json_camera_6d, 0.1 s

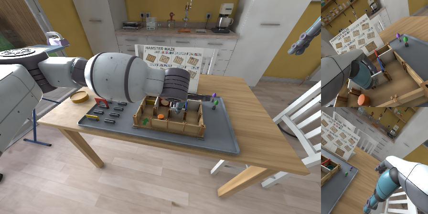R 449 -151 328, 0 74 67, 21 -66 73, 119, tips 21 -14 152, 30 130 154, 6 130 155. L 88 9 563, 3 68 73, -16 72 -67, 8, tips 21 -44 152, 30 -72 154, 6 -73 153. Base. Head 12 42. Camera 475, 0 -74 -67
{"right": {"position": [0.449, -0.151, 0.328], "rotation": [-0.978, -0.139, 0.154, 0.208, -0.656, 0.726], "gripper": 0.119, "thumb": [0.021, -0.014, 0.152], "index": [0.030, 0.130, 0.154], "middle": [0.006, 0.130, 0.155]}, "left": {"position": [0.088, 0.009, 0.563], "rotation": [0.986, 0.098, -0.132, -0.162, 0.723, -0.672], "gripper": 0.008, "thumb": [0.021, -0.044, 0.152], "index": [0.030, -0.072, 0.154], "middle": [0.006, -0.073, 0.153]}, "base": [0.000, 0.000, 0.000], "head": [0.209, 0.734]}

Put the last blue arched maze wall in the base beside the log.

{"right": {"position": [0.449, -0.151, 0.328], "rotation": [-0.978, -0.139, 0.154, 0.208, -0.656, 0.726], "gripper": 0.119, "thumb": [0.021, -0.014, 0.152], "index": [0.030, 0.130, 0.154], "middle": [0.006, 0.130, 0.155]}, "left": {"position": [0.088, 0.009, 0.563], "rotation": [0.986, 0.098, -0.132, -0.162, 0.723, -0.672], "gripper": 0.010, "thumb": [0.021, -0.043, 0.152], "index": [0.030, -0.075, 0.154], "middle": [0.006, -0.074, 0.153]}, "base": [0.000, 0.000, 0.000], "head": [0.209, 0.734]}
